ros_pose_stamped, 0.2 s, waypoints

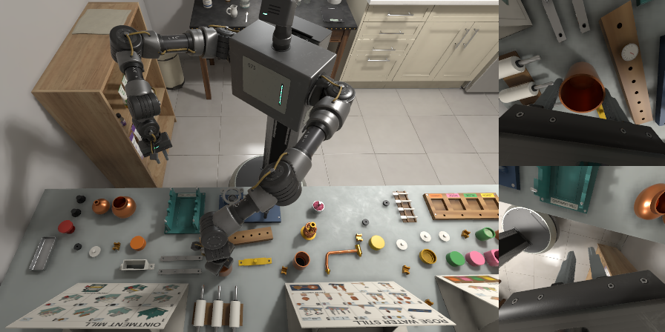R 540 -200 202, 0 0 -100, 92 -38 0, 25. L 673 242 78, 0 0 -100, -99 -15 0, 71. Base. Camera 790 456 1090, -43 -34 -84, -63 77 1
right_pose: {position: {x: 0.5401, y: -0.2001, z: 0.2020}, orientation: {x: 0.831, y: 0.556, z: -0.002, w: 0.001}}
right_gripper: {position: 0.0248}
left_pose: {position: {x: 0.6731, y: 0.2418, z: 0.0775}, orientation: {x: 0.757, y: -0.653, z: 0.001, w: 0.001}}
left_gripper: {position: 0.0705}
base: {forward: 0.0000, left: 0.0000, turn_left: 0.000}

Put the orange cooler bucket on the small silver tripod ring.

right_pose: {position: {x: 0.5399, y: -0.2003, z: 0.2021}, orientation: {x: 0.831, y: 0.556, z: -0.002, w: 0.001}}
left_pose: {position: {x: 0.6725, y: 0.2418, z: 0.0828}, orientation: {x: 0.757, y: -0.653, z: 0.001, w: 0.001}}
left_gripper: {position: 0.0605}
